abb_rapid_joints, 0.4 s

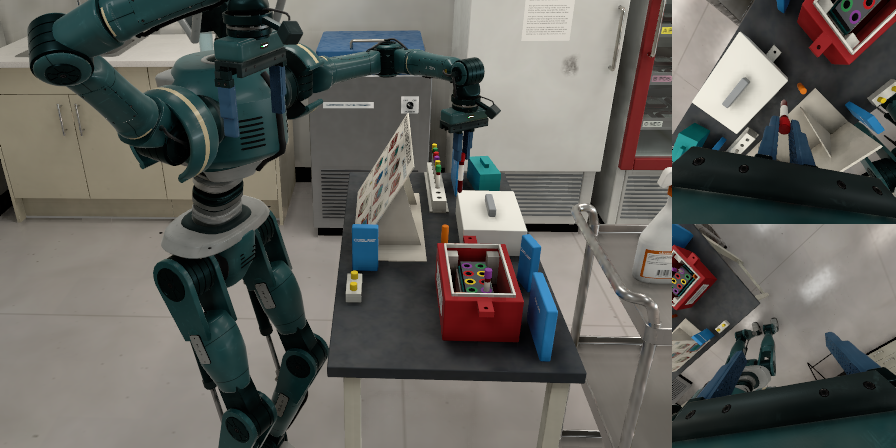R joints -6 132 37 93 -44 109 -153, 345 -335 571, 0 0 -100, 0 -100 0, 110. L joints 86 72 -82 102 -90 95 -5, 433 386 269, -1 1 -100, -58 -82 -1, 15. Torso joints 461. Base. Camera 915 -1107 880, -44 77 -46, 88 48 -2
T_ROB_R: MoveAbsJ [-6.3,132.0,36.6,92.9,-44.0,108.5,-152.6], vmax, fine, tool0;
T_ROB_R: g_MoveTo 110.0;
T_ROB_L: MoveAbsJ [86.3,71.8,-81.8,102.2,-90.5,95.4,-5.1], vmax, fine, tool0;
T_ROB_L: g_MoveTo 14.7;
Set_torso [461.4];
Set_base [0.0,0.0,0.0];

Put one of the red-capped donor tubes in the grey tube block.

T_ROB_R: MoveAbsJ [-6.3,132.1,36.7,92.6,-43.9,108.7,-152.7], vmax, fine, tool0;
T_ROB_L: MoveAbsJ [89.0,54.8,-84.2,94.6,-90.5,95.1,4.4], vmax, fine, tool0;
T_ROB_L: g_MoveTo 8.9;
Set_torso [460.2];
